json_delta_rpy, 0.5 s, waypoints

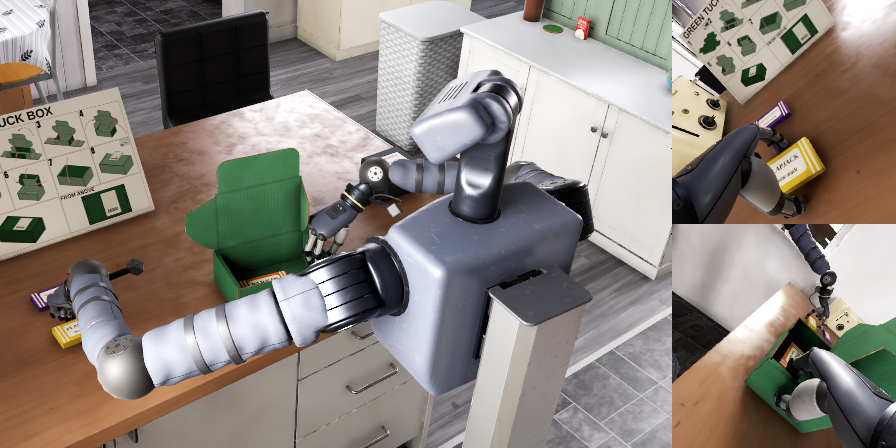R 503 -35 989, 3 15 -99, -5 99 15, 6, tips 16 41 123, 23 62 125, 6 61 123, -10 43 56, -22 42 51. L 589 474 954, 0 0 -100, -100 -8 0, 75, tips 15 -2 125, 24 -91 125, 6 -92 125, -9 -40 66, -21 -39 59. Base. Camera -736 804 2129, 67 -47 -57, -54 -84 6

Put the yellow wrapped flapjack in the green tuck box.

{"right": {"position": {"x": -0.1, "y": -0.1, "z": -1.6}, "rotation": {"roll": -0.1, "pitch": 0.4, "yaw": 0.0}, "grip": 0.00, "thumb": {"thumb_x": 0.1, "thumb_y": 11.0, "thumb_z": -4.1}, "index": {"index_x": -0.7, "index_y": -6.0, "index_z": -1.9}, "middle": {"middle_x": 0.0, "middle_y": -2.0, "middle_z": -0.9}, "ring": {"ring_x": -0.1, "ring_y": -0.2, "ring_z": 0.0}, "little": {"little_x": 0.6, "little_y": -0.5, "little_z": -0.1}}, "left": {"position": {"x": 0.4, "y": -0.2, "z": -1.1}, "rotation": {"roll": -0.1, "pitch": 0.2, "yaw": -0.1}, "grip": 0.58, "thumb": {"thumb_x": 0.1, "thumb_y": -9.0, "thumb_z": -0.3}, "index": {"index_x": 0.0, "index_y": 11.9, "index_z": 0.0}, "middle": {"middle_x": 0.5, "middle_y": 7.9, "middle_z": -0.1}, "ring": {"ring_x": -0.1, "ring_y": 0.0, "ring_z": -0.8}, "little": {"little_x": 0.2, "little_y": 0.0, "little_z": 0.1}}}
